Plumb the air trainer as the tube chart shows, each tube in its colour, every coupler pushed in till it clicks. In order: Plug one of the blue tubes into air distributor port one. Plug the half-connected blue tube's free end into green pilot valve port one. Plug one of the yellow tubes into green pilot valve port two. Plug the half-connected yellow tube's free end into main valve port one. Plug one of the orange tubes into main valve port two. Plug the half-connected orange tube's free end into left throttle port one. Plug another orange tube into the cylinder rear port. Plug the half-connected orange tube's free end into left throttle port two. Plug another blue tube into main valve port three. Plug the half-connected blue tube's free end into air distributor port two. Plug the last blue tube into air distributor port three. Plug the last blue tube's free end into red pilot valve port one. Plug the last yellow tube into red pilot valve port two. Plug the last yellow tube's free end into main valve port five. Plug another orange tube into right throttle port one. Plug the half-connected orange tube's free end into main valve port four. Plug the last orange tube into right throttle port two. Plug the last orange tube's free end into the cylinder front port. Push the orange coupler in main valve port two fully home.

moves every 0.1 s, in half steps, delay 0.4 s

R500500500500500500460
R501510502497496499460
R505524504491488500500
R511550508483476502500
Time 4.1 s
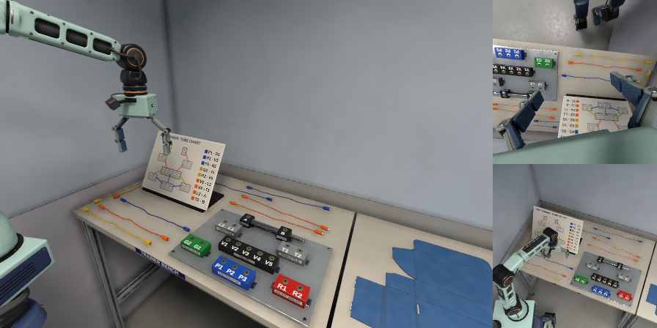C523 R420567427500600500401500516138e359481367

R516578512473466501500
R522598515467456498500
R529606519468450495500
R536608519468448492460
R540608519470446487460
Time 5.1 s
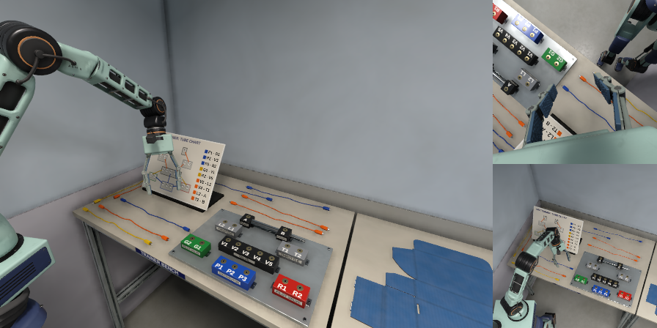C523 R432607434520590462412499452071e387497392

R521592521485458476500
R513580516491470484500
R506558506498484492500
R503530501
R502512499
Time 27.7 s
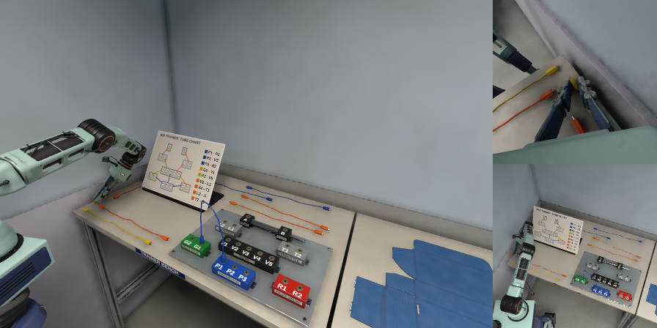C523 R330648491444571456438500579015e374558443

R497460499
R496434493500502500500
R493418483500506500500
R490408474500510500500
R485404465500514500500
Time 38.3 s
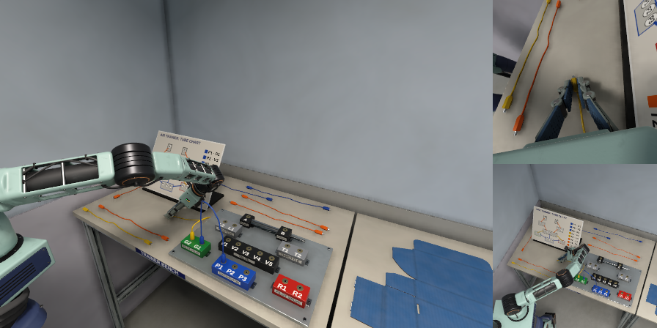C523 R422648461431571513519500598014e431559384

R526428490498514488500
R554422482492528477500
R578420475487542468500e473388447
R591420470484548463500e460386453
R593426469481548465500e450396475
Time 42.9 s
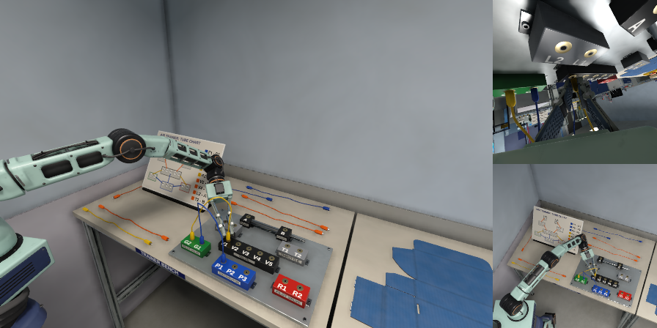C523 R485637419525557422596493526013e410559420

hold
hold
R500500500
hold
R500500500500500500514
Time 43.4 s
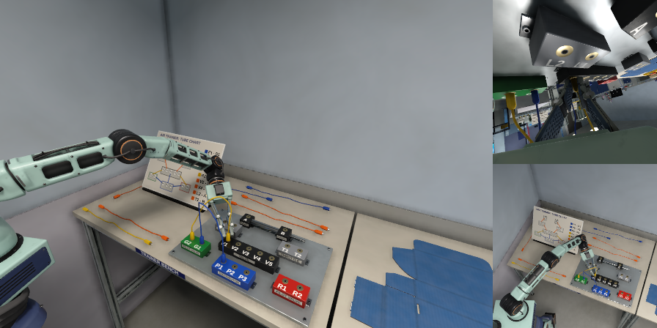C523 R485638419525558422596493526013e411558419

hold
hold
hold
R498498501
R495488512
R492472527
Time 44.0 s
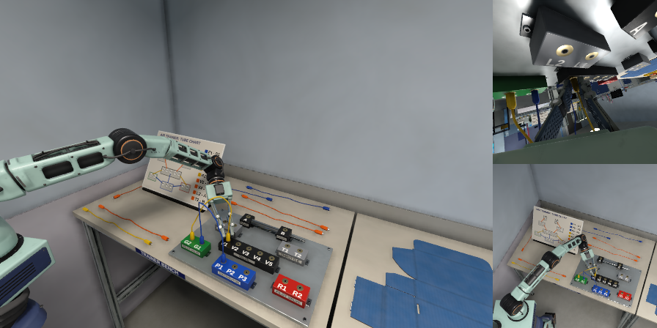C523 R485637419525558423596493526026e411558419

R487452546503500501500
R482438554507504501500
R484434541518510504500
R489438522528516505500
R495448507527516503500
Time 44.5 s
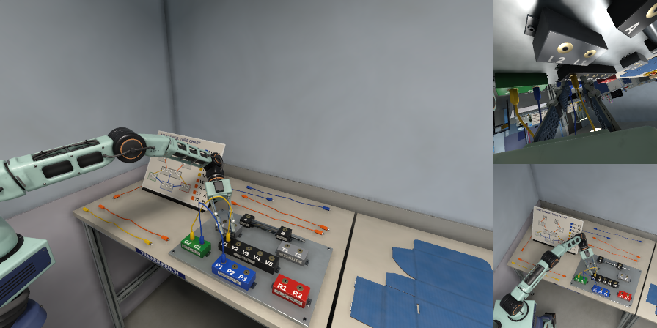C523 R484633424525558423596493526028e409557421

R497462504522512502500
R497482504513506502500
hold
hold
hold
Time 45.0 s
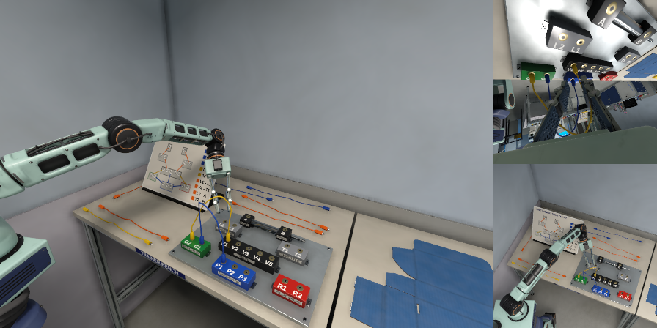C523 R481617432516573433599491514028e410545417

hold
B500499499
B502496497
B504492495
B506489492
B508485489
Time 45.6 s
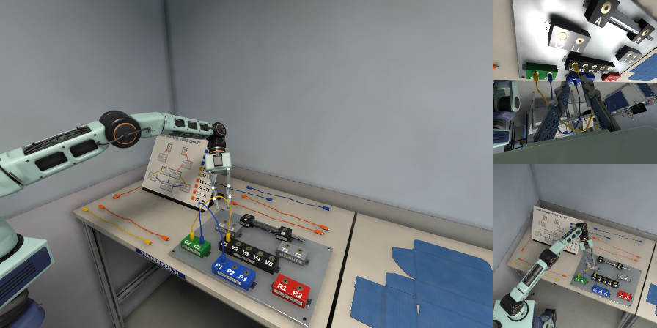C523 R481616432515575436599491512028e410544416

B510481487
B512477484
B514474482
B515471480
B516469479
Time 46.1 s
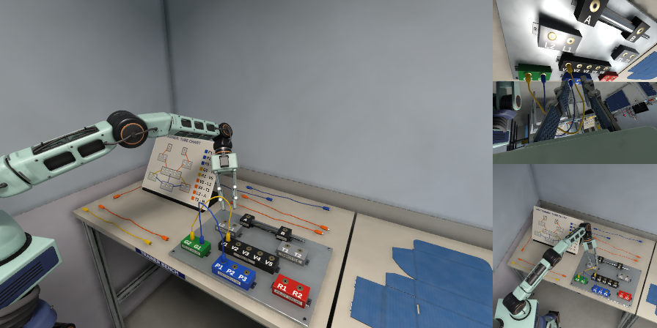C523 R489616430513575435599491510028e420544416

B517466477
B518464475
B518463474
B518462474
B519461473
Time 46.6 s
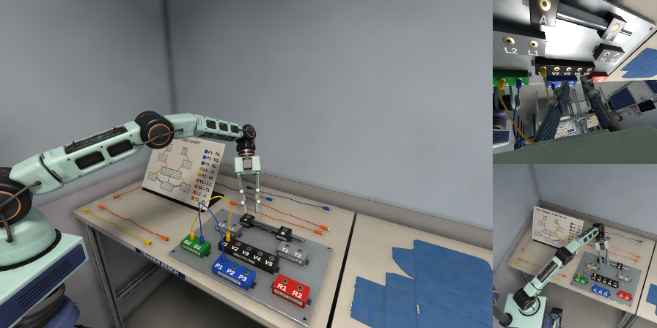C523 R511616424508575435600491502028e442544415

B520462473
B520462473
B519462474
B517464475
B517465476
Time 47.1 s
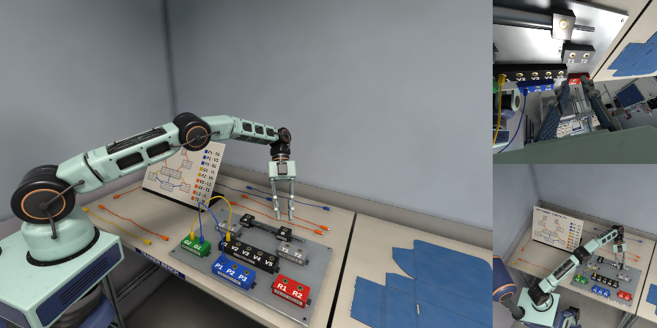C523 R540616413501575434599491492028e470544412

B516468478
B516470479
B514473481
B513475483
B511479485
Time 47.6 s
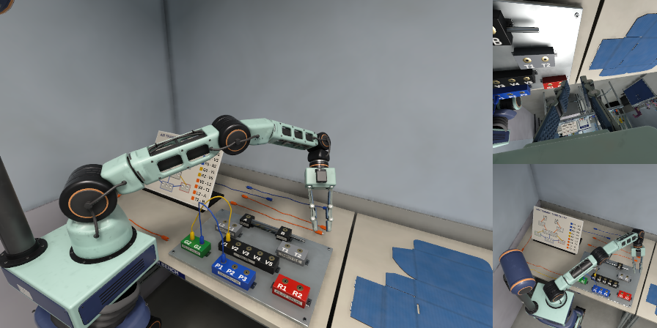C523 R567616400495575434598491483028e496544405

B509482487
B507486490
B505490493
B503494496
hold
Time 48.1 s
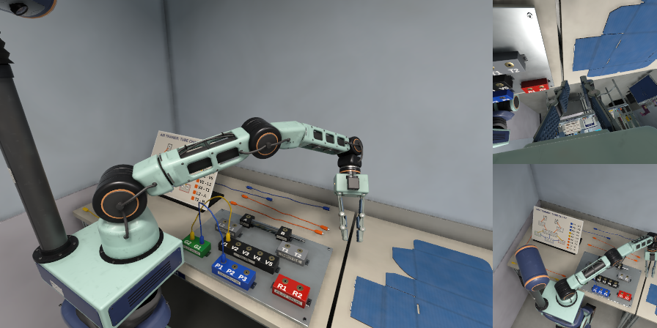C523 R584616390491575435597491476028e513544400

hold
R499500503500498500500
R506500511503492501500
R512502525506482499500
R522504547512466498500
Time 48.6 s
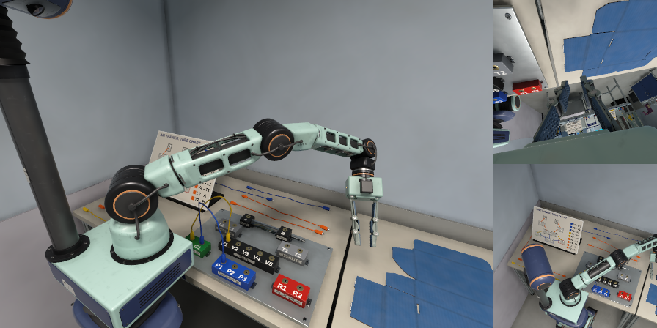C523 R589616387489575435596491474028e517544399

R530504566518450499500
R530506570522442502500
R523508563523440504500
R513508552523436505500
R505508543523434508500e482436446
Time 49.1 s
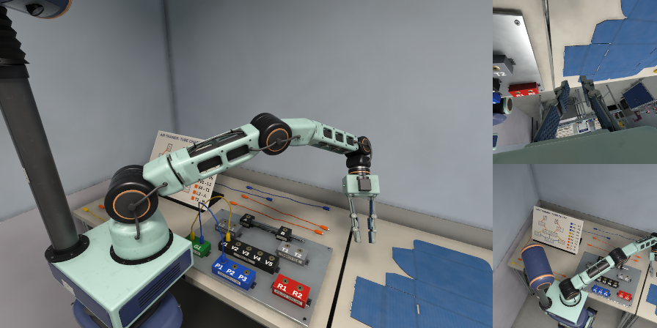C523 R593617394502580439599492493028e514537400

R498508533519436510500e488450438
R495510528518436513500
R491512525518436515500
R488512523516436516500
R488510520512436518500
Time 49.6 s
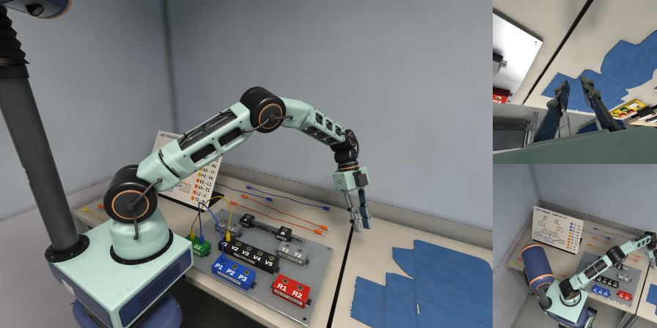C523 R597619409526590465587493548028e509521390

R486512517511436519500e519520439
R485512515509436520500e523532446
R483512514504436520500e526540460
R481512515503436521500
R480514513500436521500
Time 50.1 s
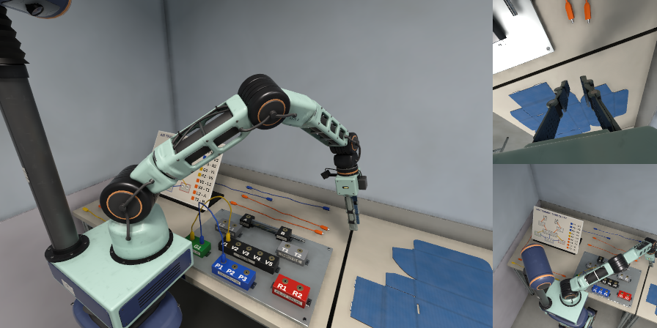C523 R594622416524597494544494589028e510519374

R481514511495436521500
R481514511494436522500
R481514511493436520500
R480512513490434519500
R480510513486436517500
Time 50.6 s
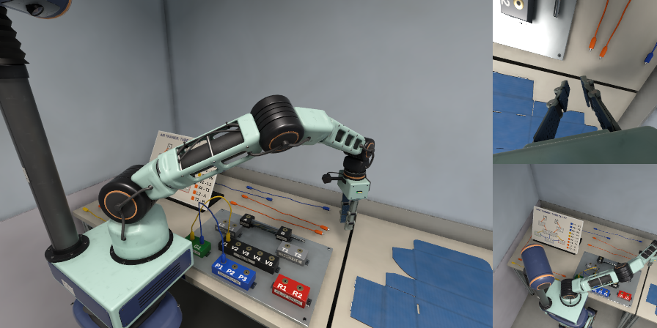C523 R589625420503600506486495599028e517531369

R483512514483436514500
R484510513480436513500
R483510514479436512518
R485508515478436510500
R488506516476436506500e488522557
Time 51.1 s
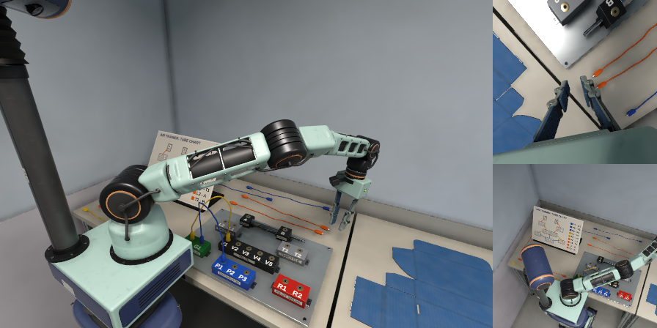C523 R584628423485599493433495574028e521545383

R488508520474436503500
R491506521475438500500
R493502524474438498500
R494502526473438497500
R497500531473438492500
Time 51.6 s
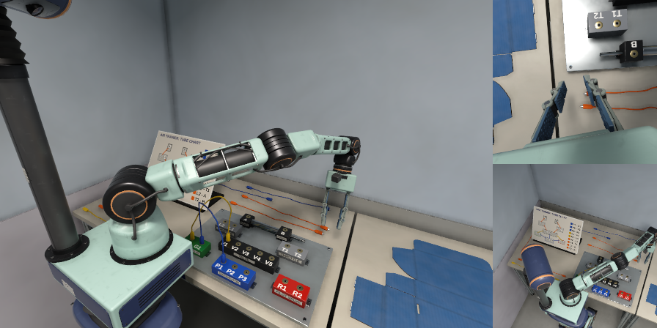C523 R580630427489592464403497522046e518552400

R501498536473438488500e478468522
R503498539472440483500
R506504540476440481500
R504518541478442480500
R503530535482448480500
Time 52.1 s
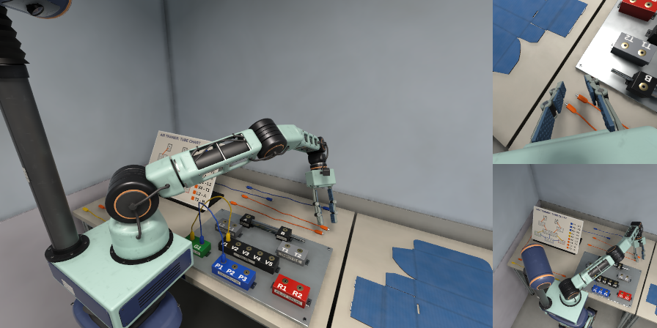C523 R578631435521580443407498464046e513545409

R502536524490466485500
R501534511496486493500e502518508
R502522504499494498500
hold
R499500498
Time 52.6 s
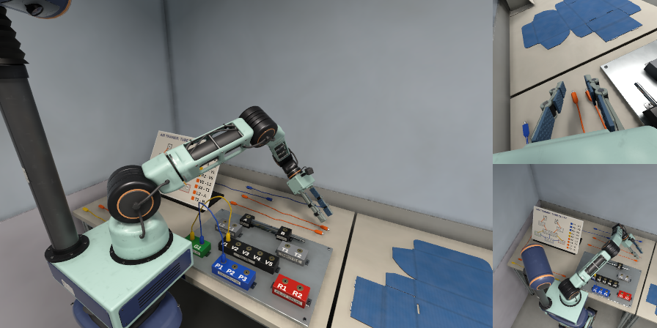C523 R579636445562561450438500422046e507541416

hold
hold
R500500500
R501502502500502500482
R502506504
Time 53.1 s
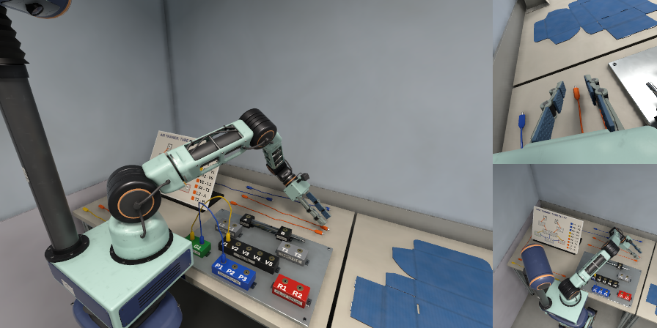C523 R580639446565559452441500419046e508542416

R503516505
R504524507
R503530505
R501532502
R500528500
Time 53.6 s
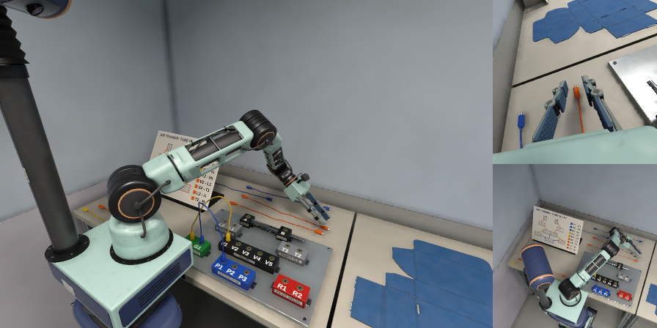C523 R580641446565559452440500420028e508544417

R498520501
R501510502500500500479
R500504500
hold
hold
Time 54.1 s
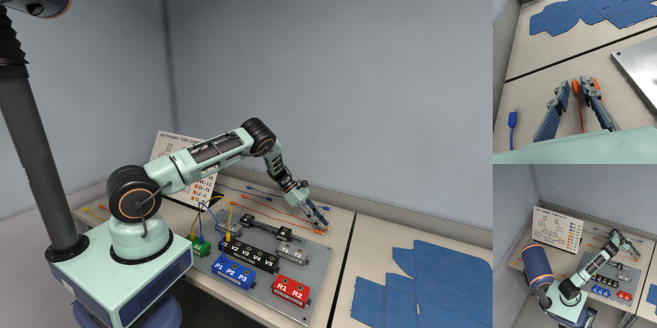C523 R580648447565559452440500420028e508550419

hold
hold
R500492500
R500474500
R501452493501500502500e502462478
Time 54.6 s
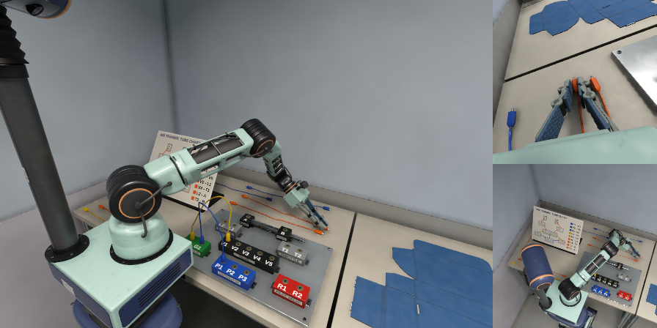C523 R581649447565559452440500420013e508550419

R499436482505500504500e505442463
R499428457509504513500e506420437
R498426430515506524500e508404407
R497432412520506528500e504404383
R496438411523506529500e498418380
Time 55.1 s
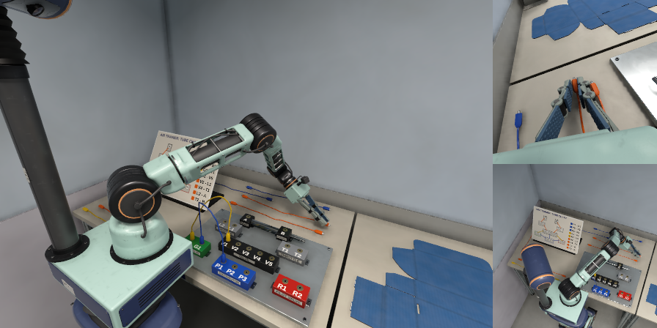C523 R580639445564560453441500420013e508542415

R496450418521506530500
R495468437519504526500
R482490460518504524500
R460510481518502524500
R431516490522500527500
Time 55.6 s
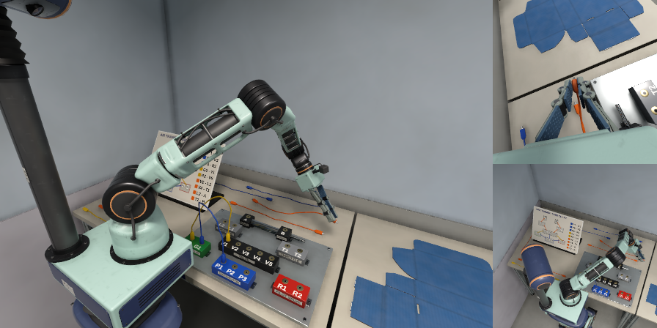C523 R579622424545581463437500422013e508519386

R401510486527502533500e483476420
R384502480530504538500e477478405
R384498480531504540500e475484404
R385498481531504540500e475490404
R391496480529506536500e476500406
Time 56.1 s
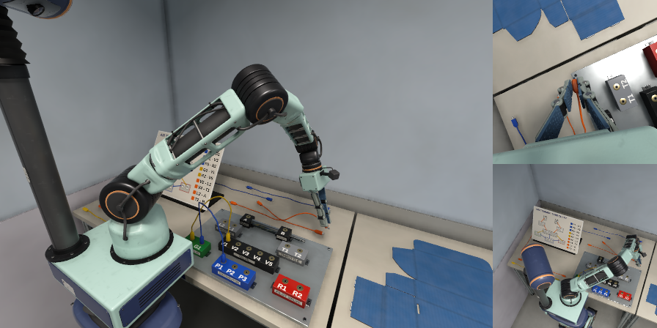C523 R564623417523595481435500424013e505512368

R390496479529504536500
R385496479532504537500
R383500478532504537500
R383506478532504537500
R388516480531504535500
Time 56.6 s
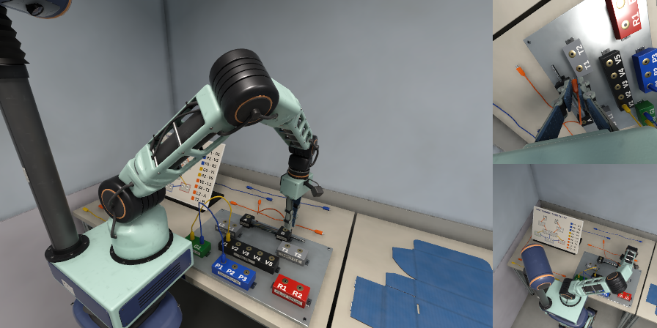C523 R533622412490599509432500426013e497509342

R405526482528504530500e486570409
R434530488519502522500e496564436
R465528494509500511500e504540470
R486520499503500505500e507520492
R496510500e504506500
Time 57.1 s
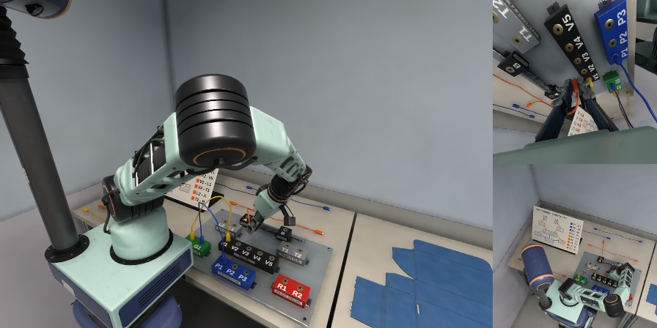C523 R503624407463585537429500429013e489521316

hold
hold
hold
hold
R502500499
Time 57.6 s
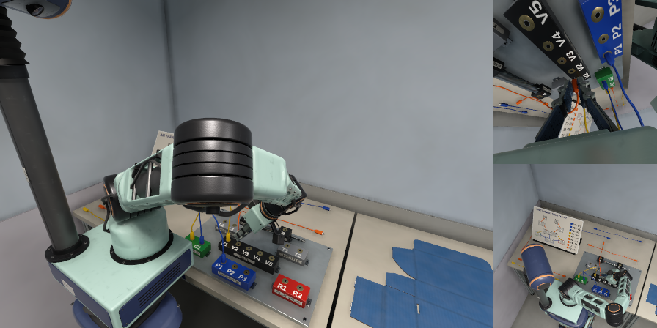C523 R498629406458581541429499429013e490526312

hold
R502500499
hold
hold
hold
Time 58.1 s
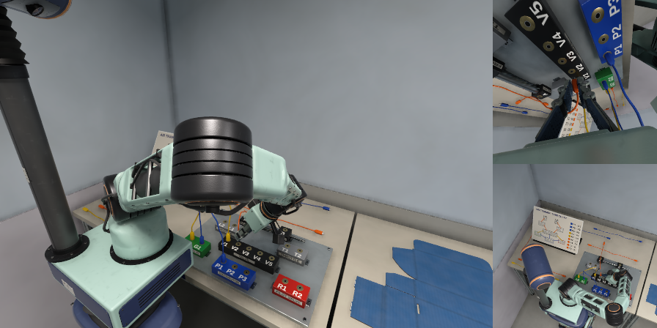C523 R499629406458581541429499429013e490526312

R498504505
R496508509
R497510506
R499512503
R500514500
R500516500
R500514500
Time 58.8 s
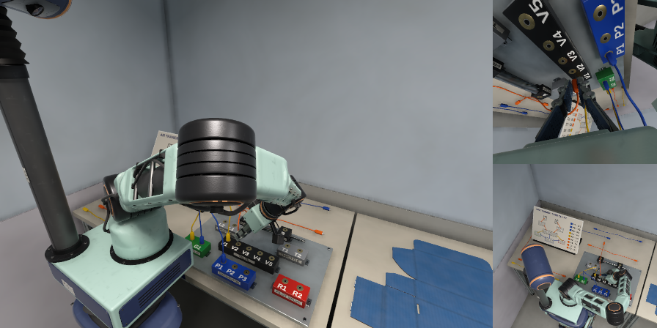C523 R498630407458581541429499429013e491527313

R500512500
R502512499
R502512499
R500514500
R500516500
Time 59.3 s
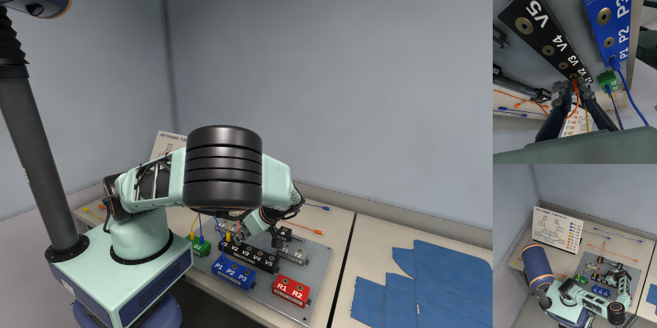C523 R498634407458581541429499429013e493529313

R500520500
R500524500
hold
hold
R499508498
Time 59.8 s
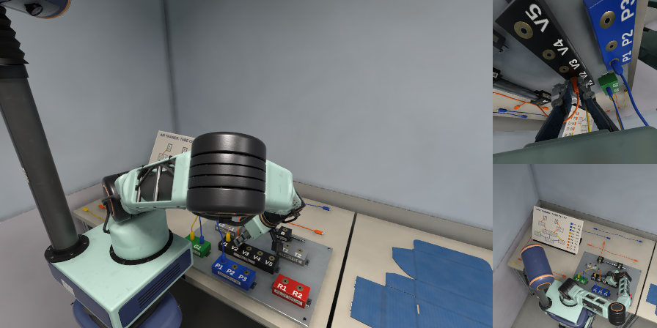C523 R498637407458580542429500430013e495531313

R499500498
hold
hold
R499500498500500500514
hold
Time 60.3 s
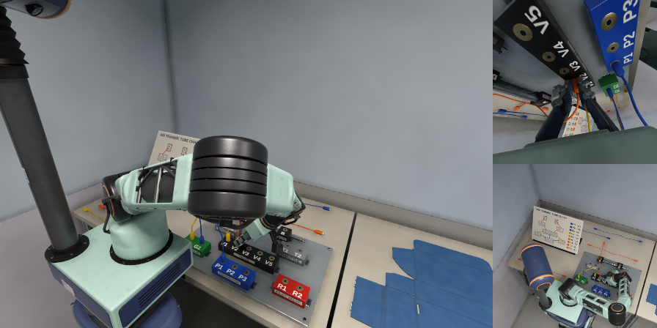C523 R498637407458580542429500430013e494531313

hold
R500500500497498499500
hold
hold
R501496497
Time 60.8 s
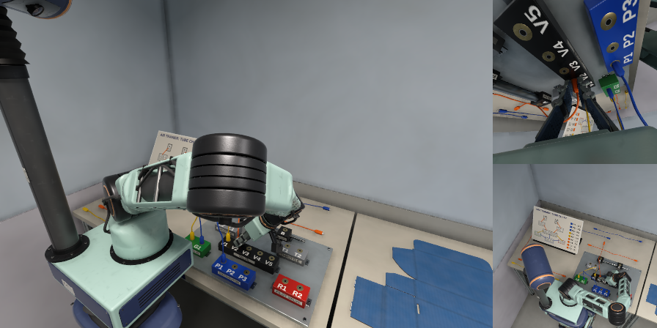C523 R498637407458581542429500430013e494531313

R505484493
R514468488
R524450482499496498500
R530442484498490496500
R530458501491470489500
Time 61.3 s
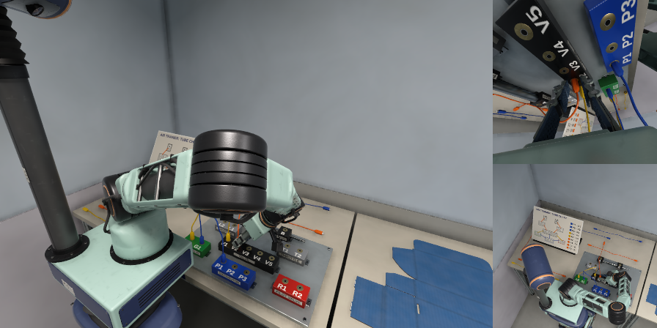C523 R499635407458581541429499429028e494530313

R530480525485450481500
R528496539484442475500
R525502541486442471500e547484588
R524504539490442469500
R526506543494442469500
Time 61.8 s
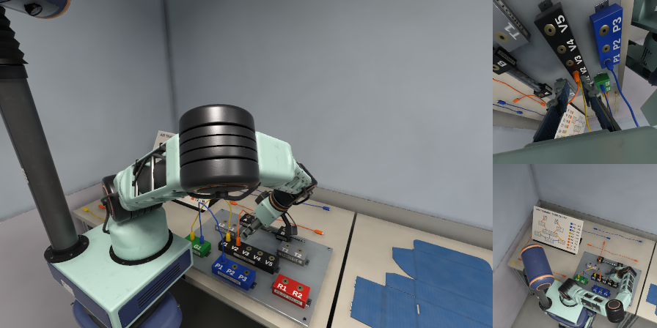C523 R506624406458587527446500416028e495522321

R525508546496444468500
R525510550499444466518
R525512557506444465500
R526516563509446463500e507492542
R528518571514448463500
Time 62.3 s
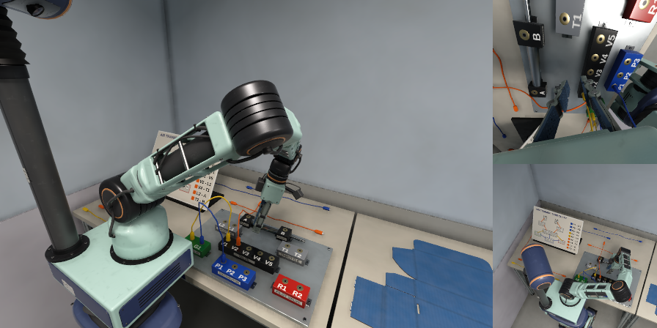C523 R513626417478598500499499400028e504518343

R528520583520450462500
R523518595524450461500
R512514605527450462500e508504539
R501506614532452466500e516516532
R492500621535452469500e523530526
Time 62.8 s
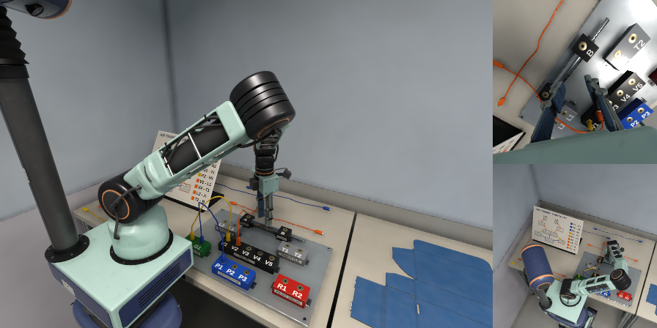C523 R521630436512599506548499412046e507516356

R484496623537454473500e536552516
R479498619538456477500e547580506
R480512600534464483500
R484530575528472489500
R493536541517484493500
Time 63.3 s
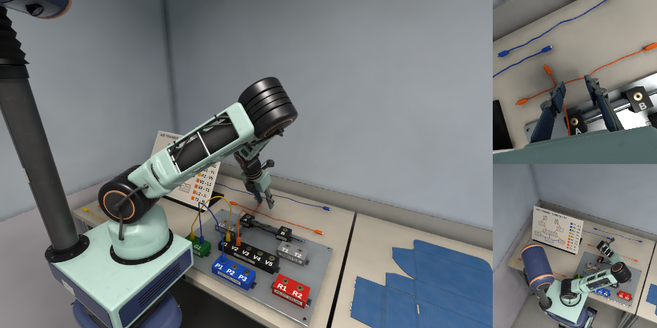C523 R521632468531585544582499443046e512522366

R497532515508494498500
R500518504
hold
hold
hold
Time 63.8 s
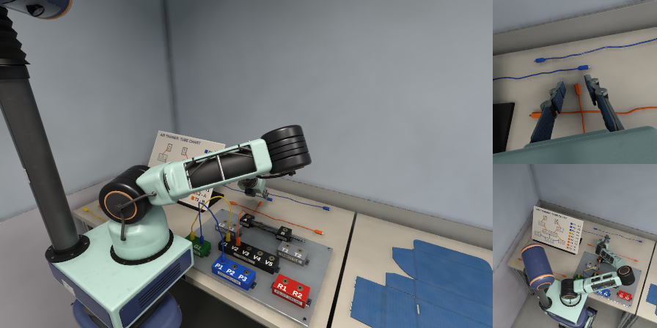C523 R518638485527571565593499463046e522543367

R502504499500500500482
R502510499
R500520500
R500528500500502500500
R500532500
R500530500
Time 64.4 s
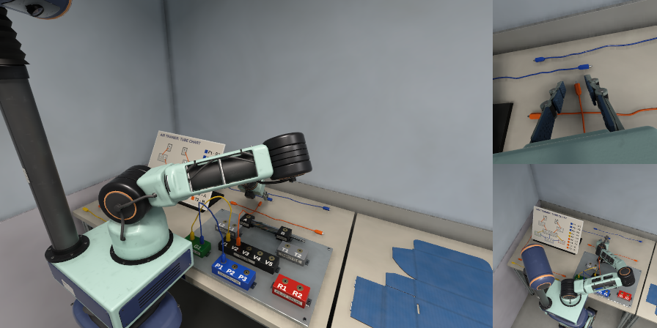C523 R518640485526571565593500463041e522545367

R500522500
R500514500500500500479e505524493
R500506500e503518494
R502504499e502506499
hold
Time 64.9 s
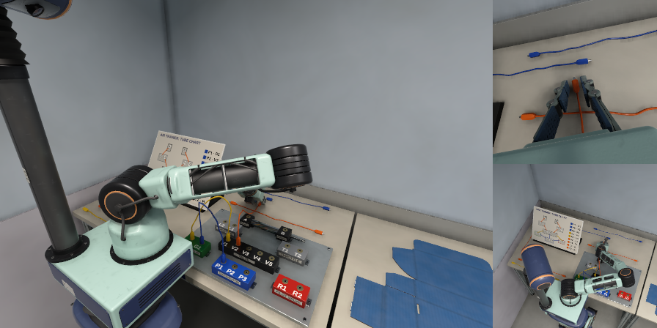C523 R518647485527571565592500462028e524553368

hold
hold
R502498499
R500480500
R497460499
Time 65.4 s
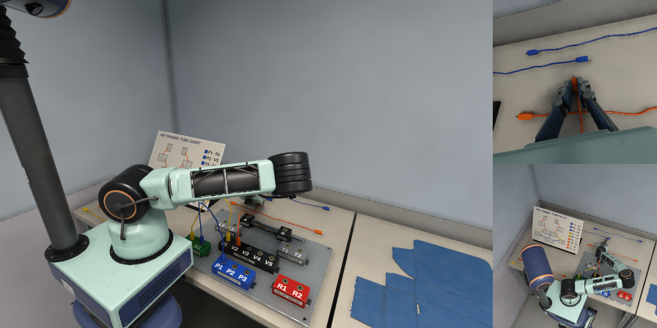C523 R518648485527571566593500462014e525555367

R493450495493500504500
R485454490483500507500
R474472482474502510500
R469492476467504514500e448394563
R469496474465504515500e446410560
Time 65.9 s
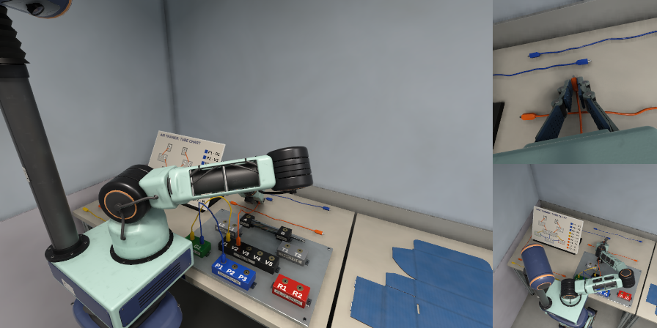C523 R518643485527571565592500462013e523546368

R475488471465504515500e453434544
R477472462461504517500e473464517
R475456450454504521500e490488503
R475434434447504525500e503500496
R474416420440504528500e505506504
